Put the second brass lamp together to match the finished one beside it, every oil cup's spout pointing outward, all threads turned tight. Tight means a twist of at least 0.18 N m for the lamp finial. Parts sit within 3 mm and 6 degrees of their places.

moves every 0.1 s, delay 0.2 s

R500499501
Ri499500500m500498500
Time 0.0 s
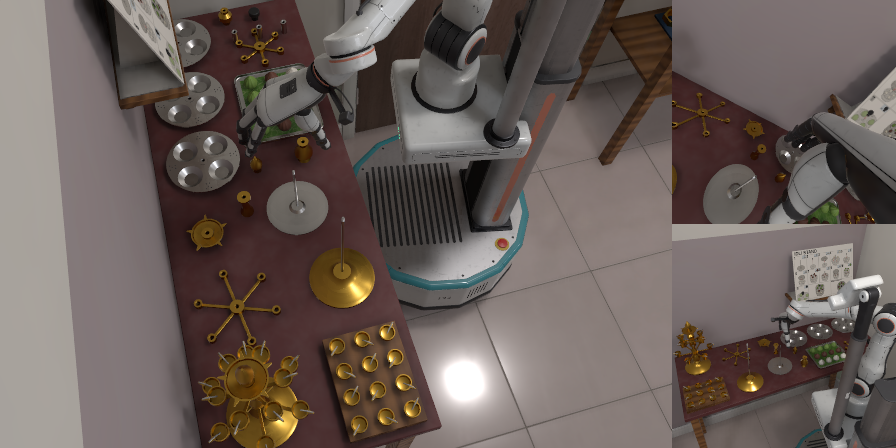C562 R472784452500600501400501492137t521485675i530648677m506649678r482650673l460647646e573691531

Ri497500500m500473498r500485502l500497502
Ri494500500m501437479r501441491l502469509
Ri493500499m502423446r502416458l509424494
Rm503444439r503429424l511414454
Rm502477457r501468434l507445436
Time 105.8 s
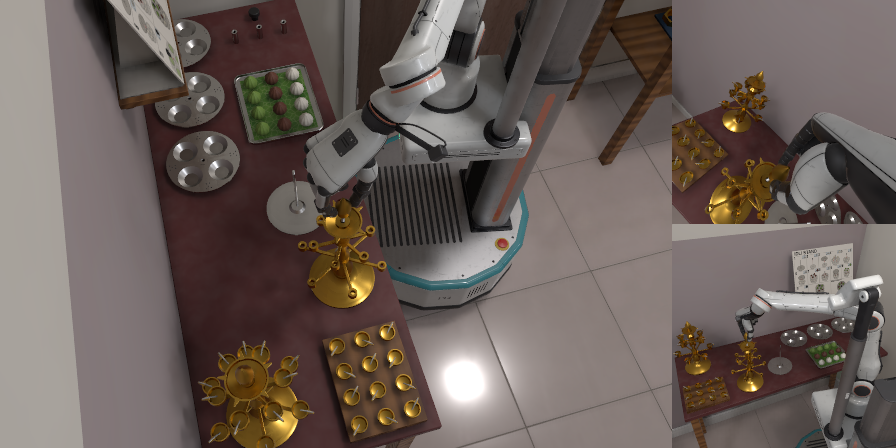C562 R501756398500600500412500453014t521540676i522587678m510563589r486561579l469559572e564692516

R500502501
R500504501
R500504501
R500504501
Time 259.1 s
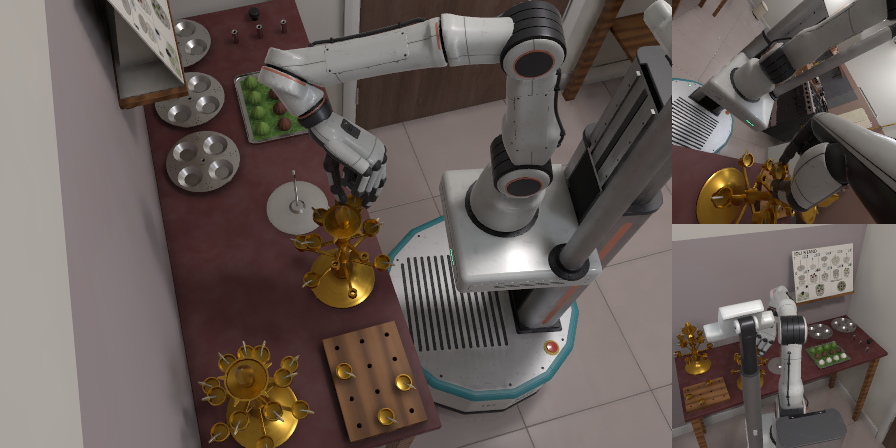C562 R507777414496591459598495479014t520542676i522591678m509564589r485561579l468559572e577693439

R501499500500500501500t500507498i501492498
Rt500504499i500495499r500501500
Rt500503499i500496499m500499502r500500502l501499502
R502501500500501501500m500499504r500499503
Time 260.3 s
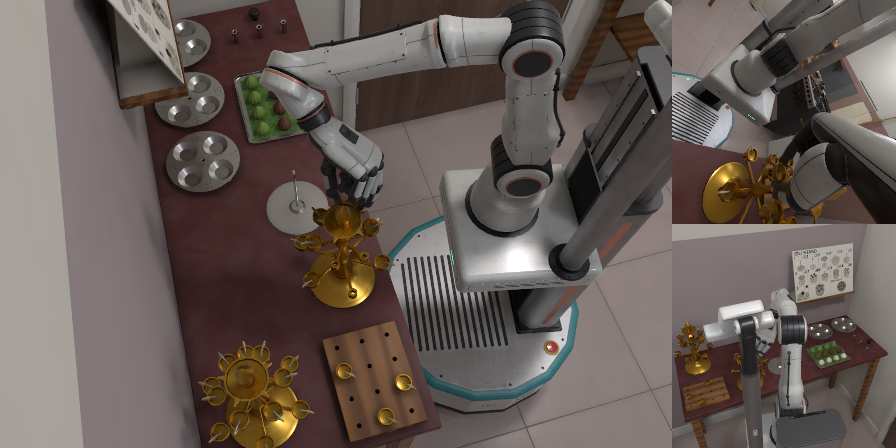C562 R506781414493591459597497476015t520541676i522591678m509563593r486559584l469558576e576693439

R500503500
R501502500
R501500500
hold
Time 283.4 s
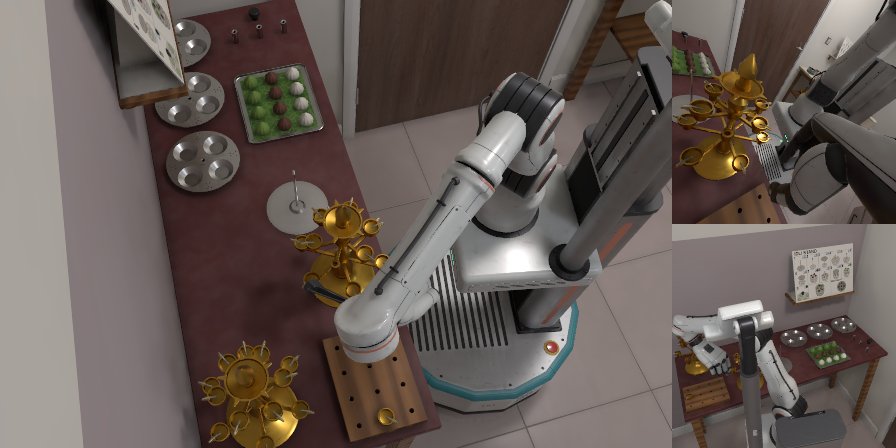C562 R522795360494600508557497582022t521537677i522597679m509562605r486557594l470556584e569703402

R502530452498493500500
R502530453498493501500
R501528455498493501500
R500526460498493501500
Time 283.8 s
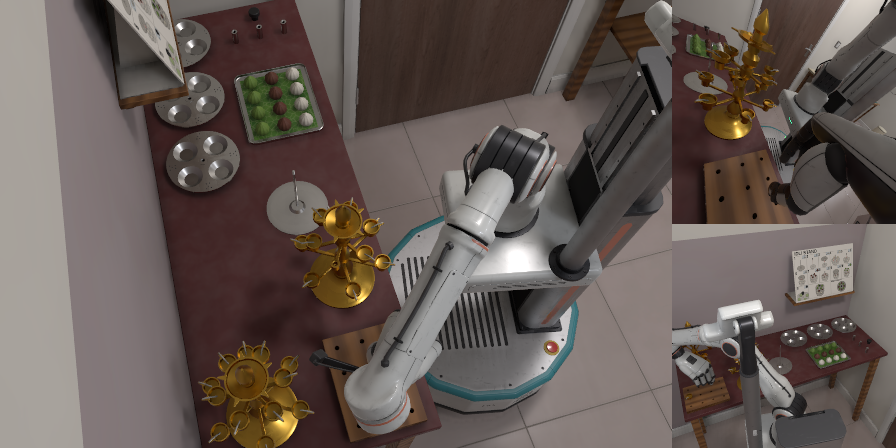C562 R524807342495600508550495587022t521537677i522597679m509562605r486557594l470556584e565712389

R500523466498494501500
R499520476498496501500
R499517486498497501500
R499512494
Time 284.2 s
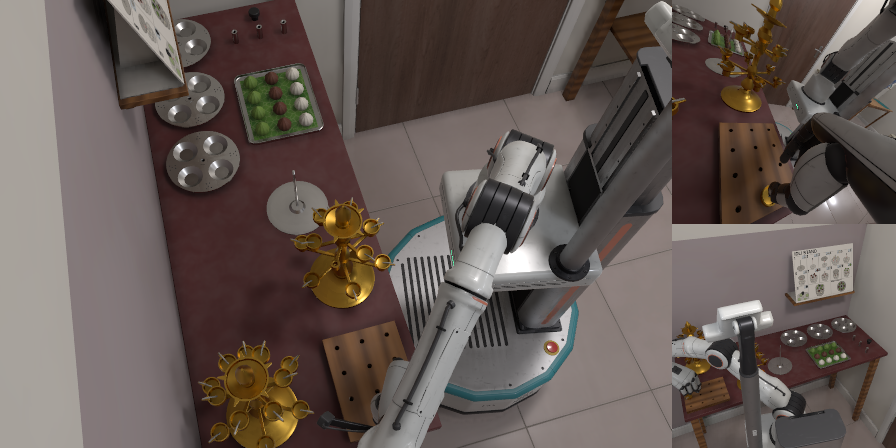C562 R524820323494599508541495591022t521537677i522597679m509562605r486557594l470556584e563728373

R500504498
hold
R500499501
hold
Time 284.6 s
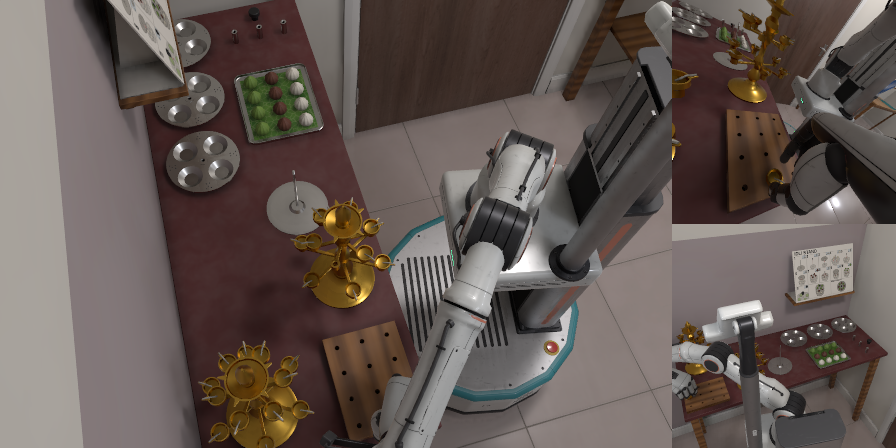C562 R524824320493599507539496592022t521537677i522597679m509562605r486557594l470556584e563730372

R500501501
R500505502
R500508502
R500509502
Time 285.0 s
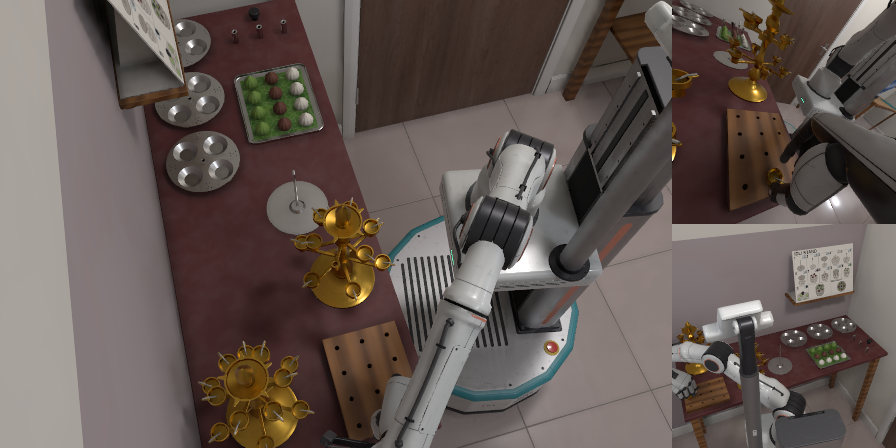C562 R524824320493600506539497592022t521537677i522597679m509562605r486557594l470556584e563730372

R500508501
R500507501
R500505501
R500503501
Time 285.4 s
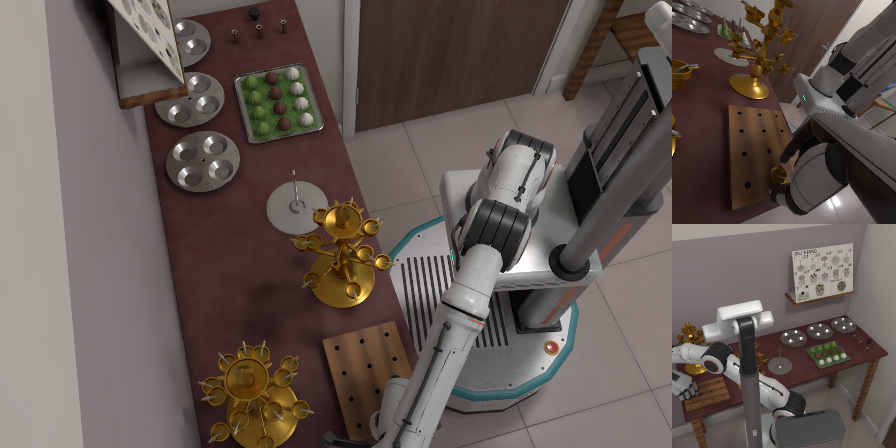C562 R524829320493600507539497592022t521537677i522597679m509562605r486557594l470556584e562732371

hold
R501501501
hold
hold
R501501501500500499500t500504500i500494499
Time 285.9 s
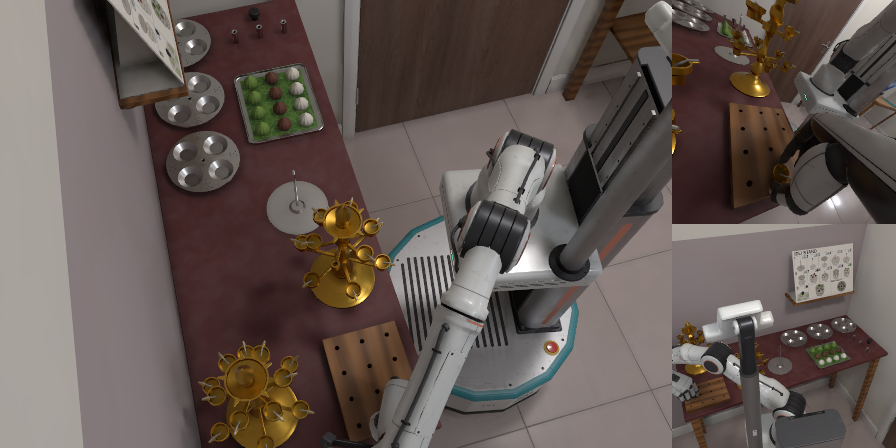C562 R524830320493600506539497592021t521537677i522597679m509562605r486557594l470556584e562732371

hold
Rt500505500i500494500
R501501502t500505500i500496500
Rt500505500i500499500
Rt500504499i500497499
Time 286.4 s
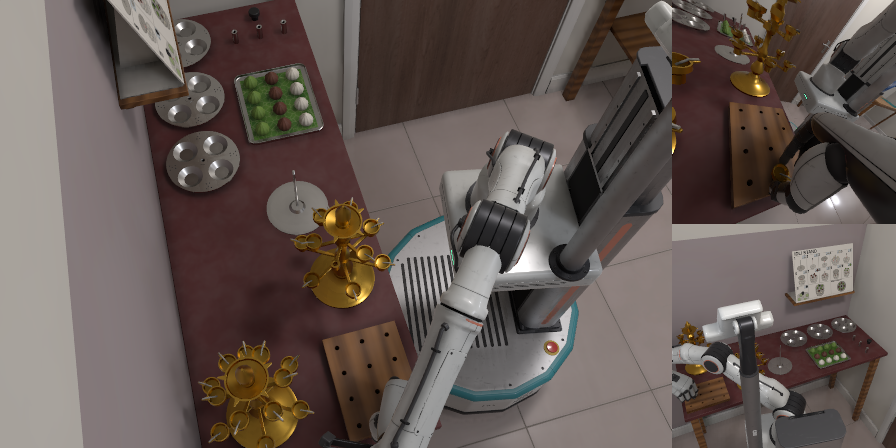C562 R524830320493600506539497592017t521539677i522592678m509562605r486557594l470556584e562732371

Rt500507498i500494498m500500497r500501497l500500498
Rt501511497i501490497m500499495r500500496l500500496
Rr500500496l501500496
Rm500500495r500500496l501501496
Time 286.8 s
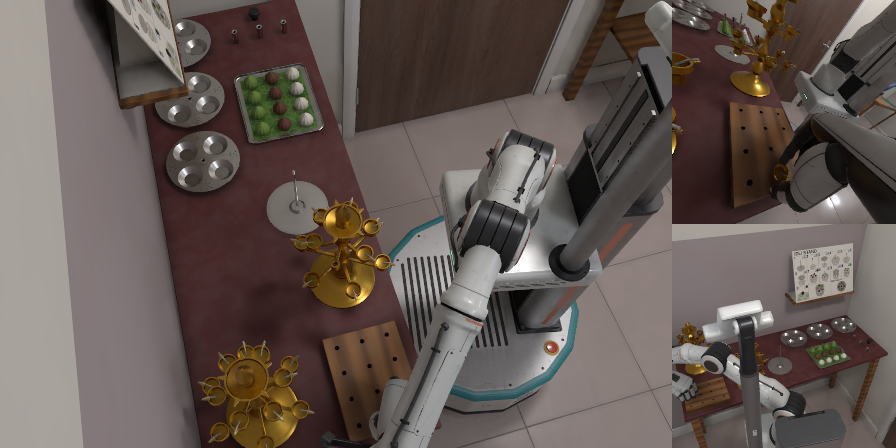C562 R524830320493600506539498592015t521540677i522590678m509562604r486557592l470556583e562732371

Rm500500495r500500496l501501496
Rr500501496
Rm500500496r499501496l500501497
R501499502m500500496r499501496l500501497
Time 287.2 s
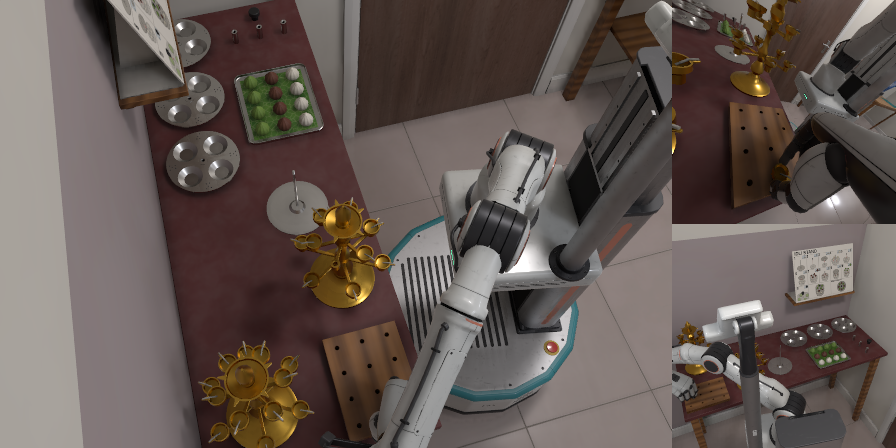C562 R524830320493600506539497592014t521541677i522590677m509561597r486557587l470557578e562732371

R501497502
R501493501m500500496r500501497l500501497
R501489501
R500485503500501500500m500501497r500502498l500501498
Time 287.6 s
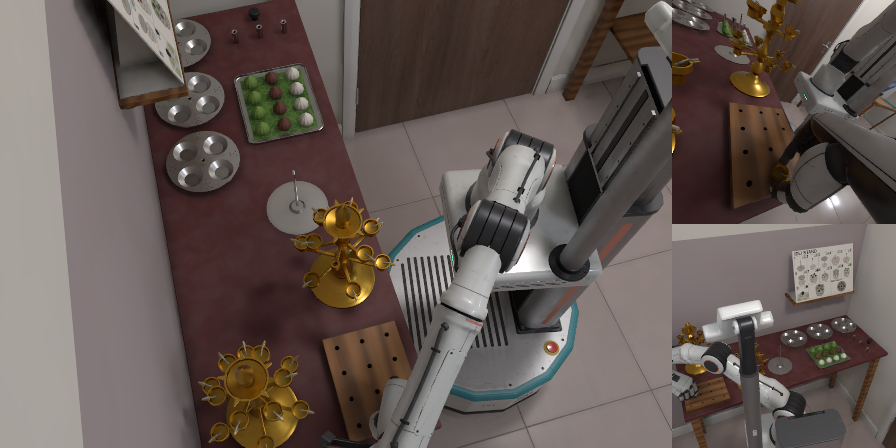C562 R524830320494600506539497592014t521541677i522590677m509561593r486558583l470558575e562732371

R498481506500503500500
R495478511500507500500m500502499r499502499
R493477519500512500500
R489476527500516500500
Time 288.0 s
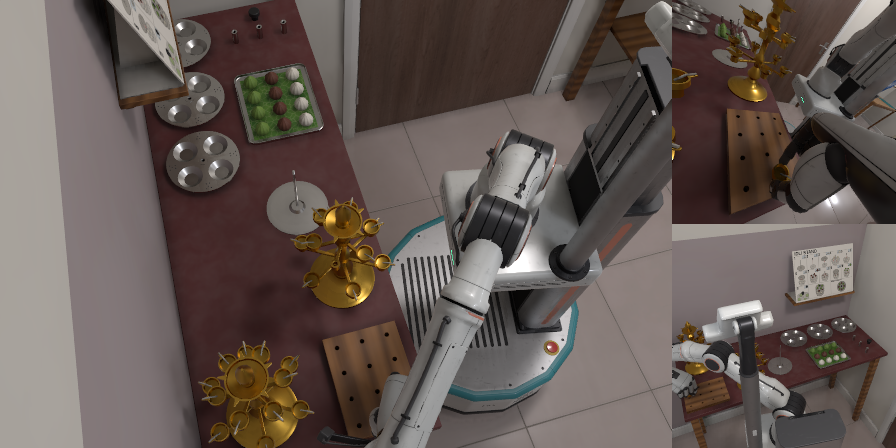C562 R523824321494600506541497591014t521541677i522590677m509562590r486559580l469559573e562729373

R487474533501520500500
R486472536501522500500
R487471538500522499500
R487470539500522499500
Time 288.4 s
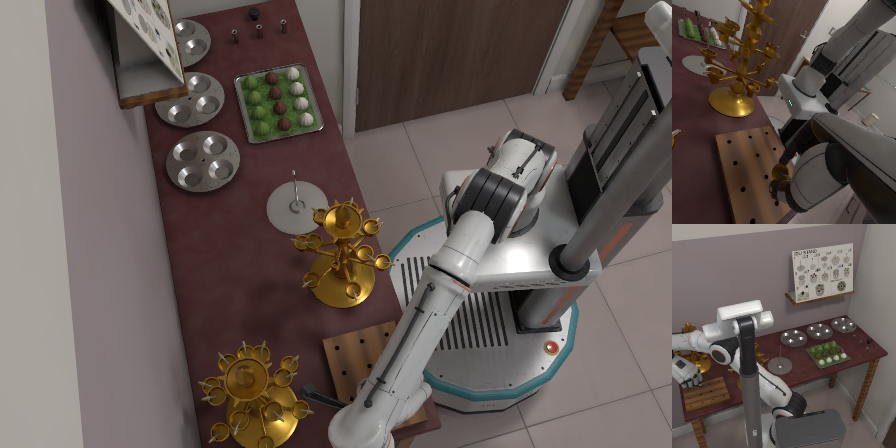C562 R519813331495600507561498579015t521541677i522590678m509564589r485560580l469559572e559722382

R487470539501523499500
R486470538501524499500
R486470538501523499500
R486470538500523499500
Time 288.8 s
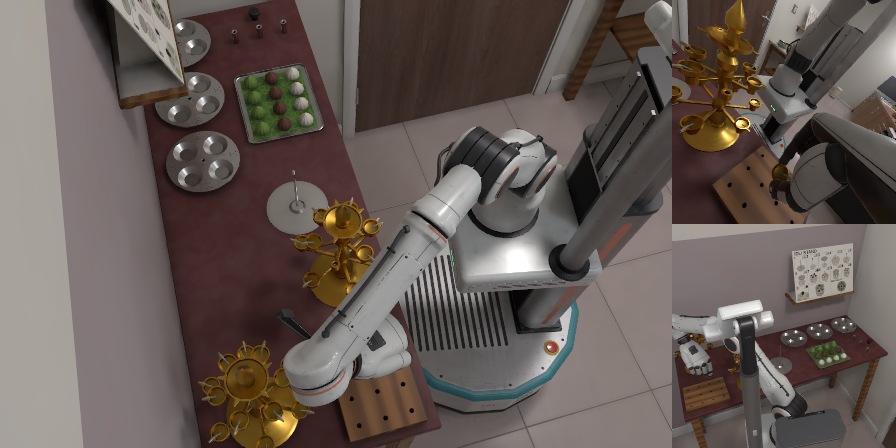C562 R513801347498600508584498555015t521541677i522590678m509564589r485560580l469559572e556713395

R486471540500523500500
R486473540501522500500
R486475539501521500500
R487479537501519500500
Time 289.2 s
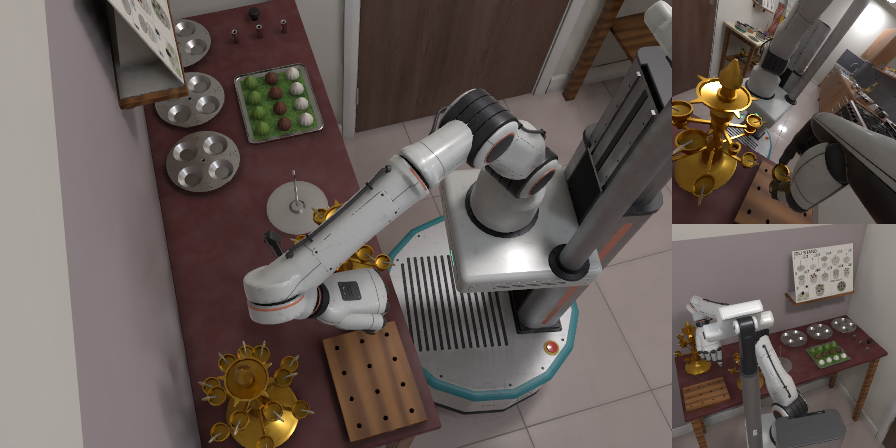C562 R505786366501600507598498518015t521541677i522590678m509564589r485560580l469559572e555705411

R490484532501515499500
R492489526501512499500
R494494520501509500500
R497498513501505501500
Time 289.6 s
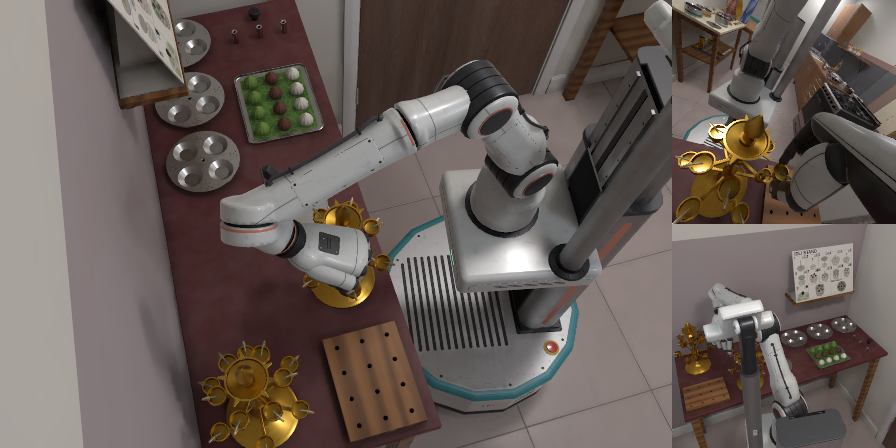C562 R499778380504600507600496491015t521541677i522590678m509564589r485560580l469559572e555703420

R500499506501502500500
hold
hold
hold
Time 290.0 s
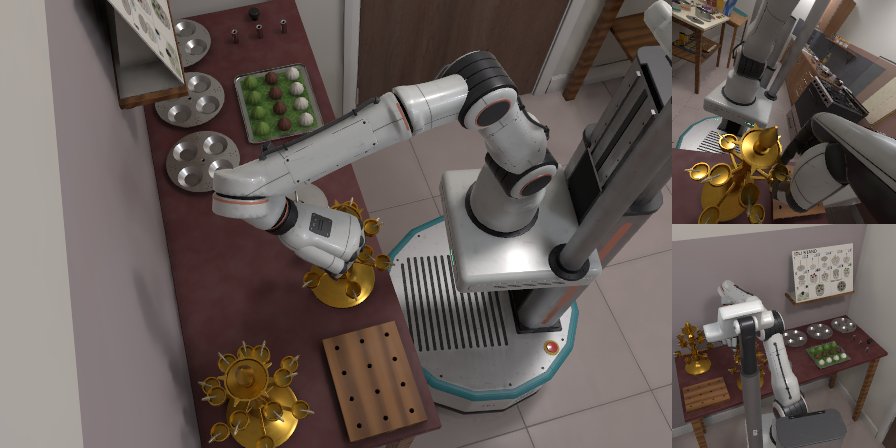C562 R498777385505600507599497484015t521541677i522590678m509564589r485560580l469559572e555702421

R501501501501499501500
R501503500
R501504499
R501504500
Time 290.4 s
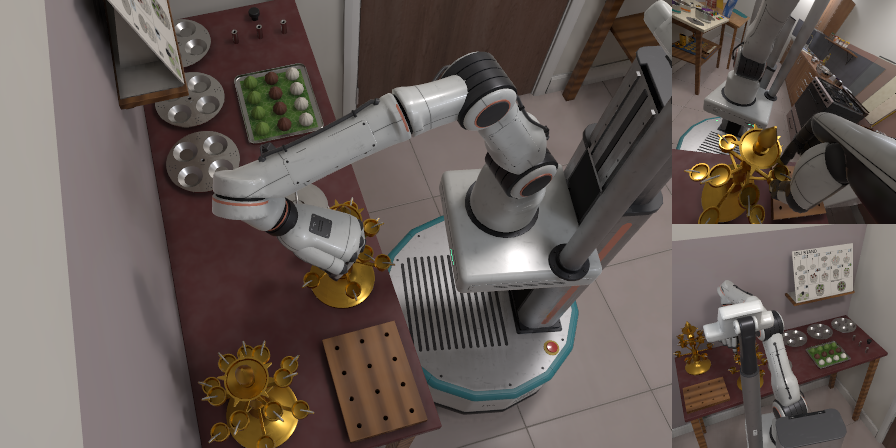C562 R498778385504600509599497485015t521541677i522590678m509564589r485560580l469559572e555702421

R501503501
R501503501
R501504501
R501504501
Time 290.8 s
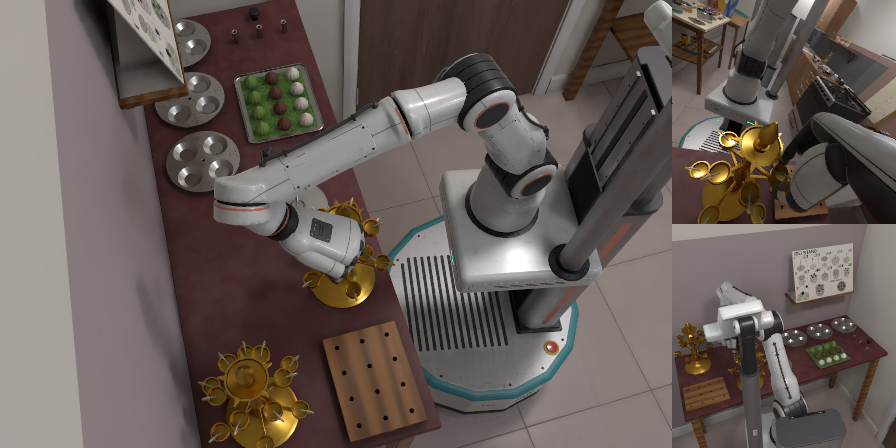C562 R498780384504600509599497485015t521541677i522590678m509564589r485560580l469559572e555702420

R501504501
R501503501
R500503501
hold
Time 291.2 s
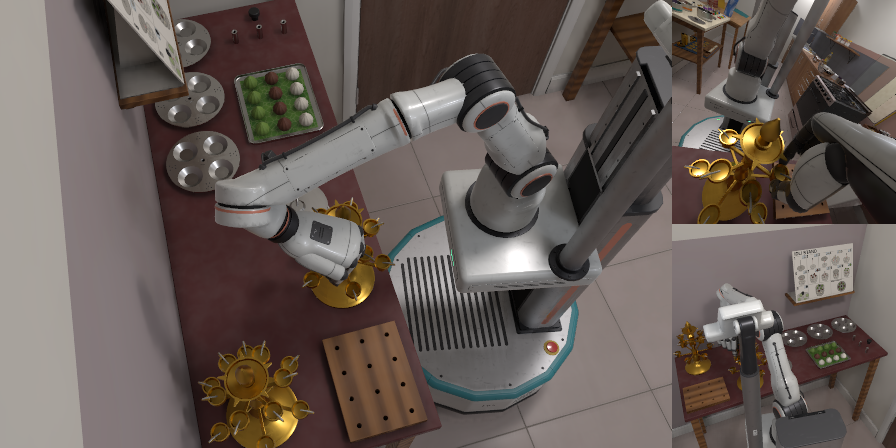C562 R498782384504600509599497485015t521541677i522590678m509564589r485560580l469559572e555703420

hold
Rr500501499
Rt500505499i500496499
Rt500499500i500501500r500499500
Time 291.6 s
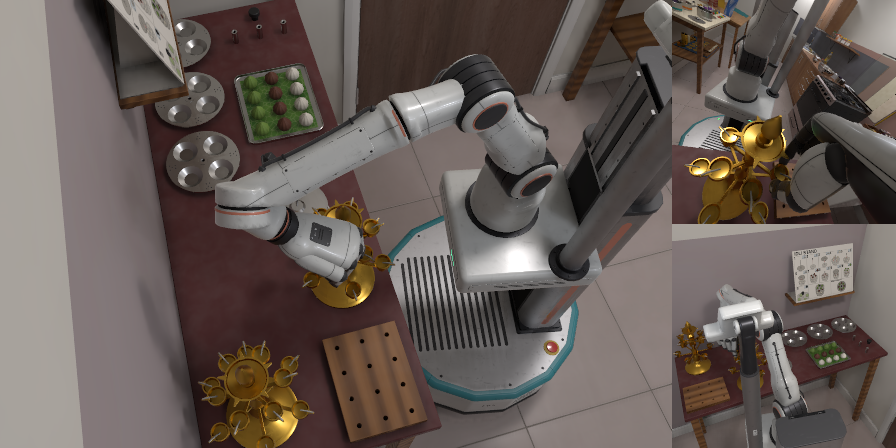C562 R498783384504600509599497485015t521541676i522590678m509564589r485560580l469559572e554703420

Rr500499500
Rt500498500i500501500
Rt500498500i500502500
Rt500497500i500502500
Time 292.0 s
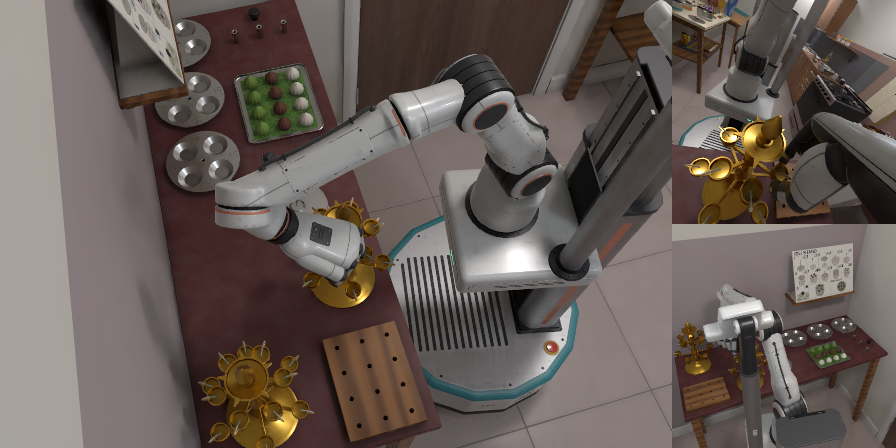C562 R498783384504600509599497485017t521540677i522592678m509564589r486560580l469559572e555703420

Rt500498500
Ri500501500m500498504r500499505l501498504
Ri500501500m500498510l500498504
Rm500497511r500496506l501497508
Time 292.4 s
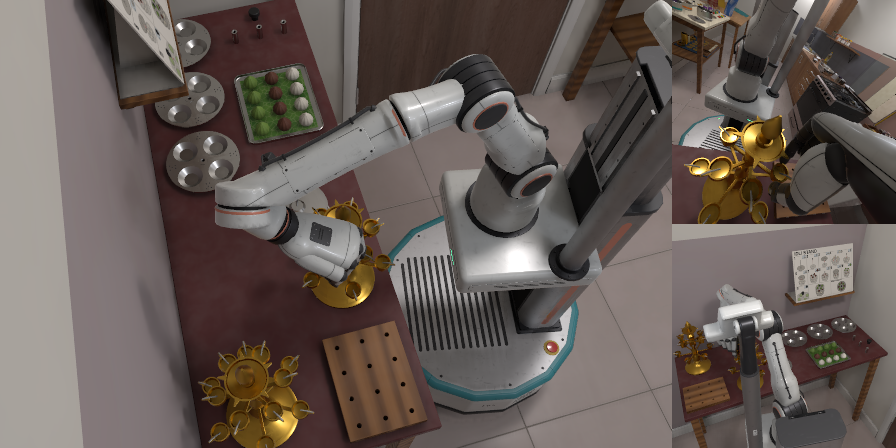C562 R498783384504600509599497485021t521537677i522594678m509564589r486560580l469559572e555703420

R501497501i499501500m500500504r500499508l500499505
R501494501m500499504l501500504
R502489499m499500503r500501505l501500502
R503485495500499501500r500500503l501500502
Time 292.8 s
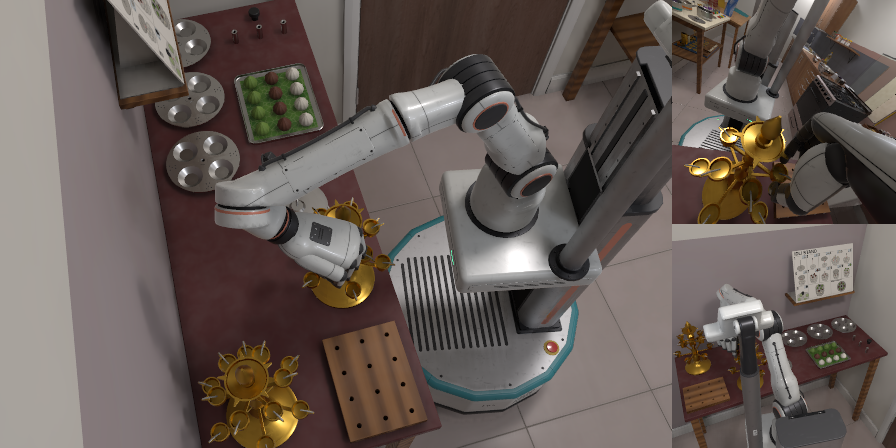C562 R498782384504600509599497485020t521537677i521596678m509561599r486557589l469556580e555703420

R509484490500496501500m500501503l500500502
R518486487500492500500t500499500i500501500l500500502
R528491483499488500500t500495500i500505500r500500501
R535496480499486500500m499501502l501499501
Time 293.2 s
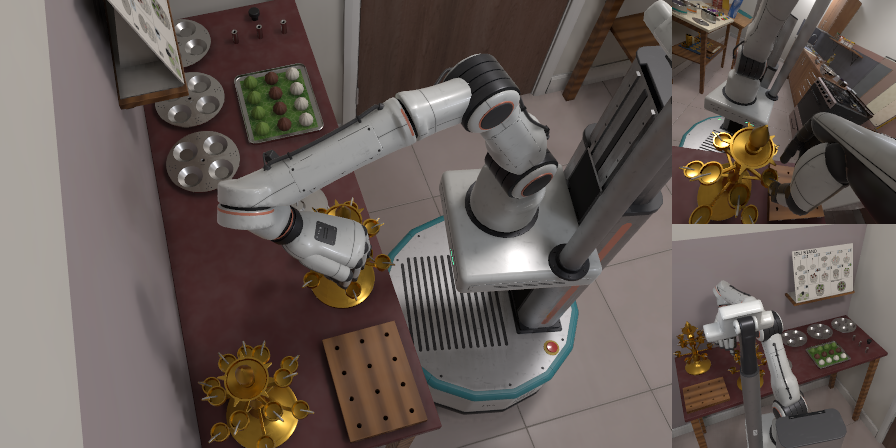C562 R500776381503600508599498489020t521537677i521596678m509560603r486557593l469556583e556702420

R537500479499485499500i500503500l501499501
R536504480499485499500
R532508482499487499500
R527510485498489499500
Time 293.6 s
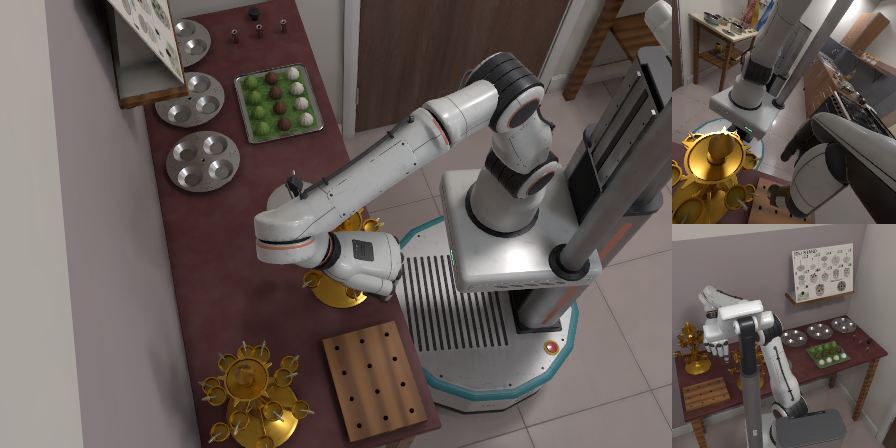C562 R516776371501600507599498514028t521532677i522601678m509561605r486557594l470555584e566698417

R520510489498492499500
R514508493498494499500
R508505496
R504502499499499499500
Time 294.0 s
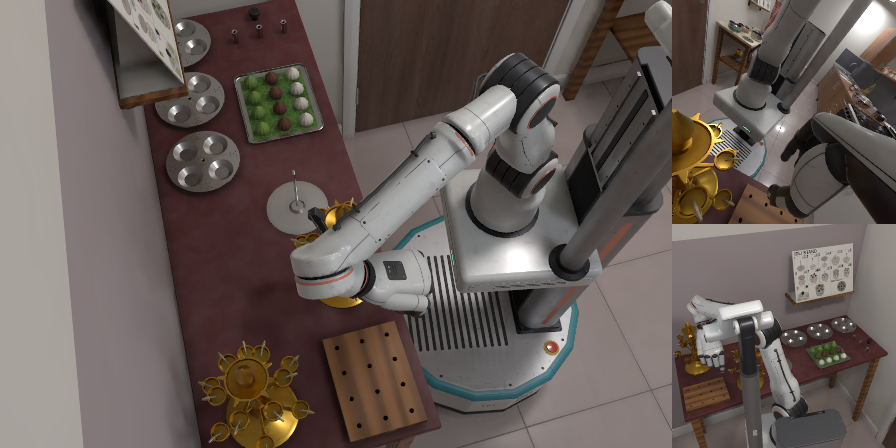C562 R526780365500600506596498527028t521532677i522601678m509561605r486557594l470555585e570697416

hold
hold
hold
hold
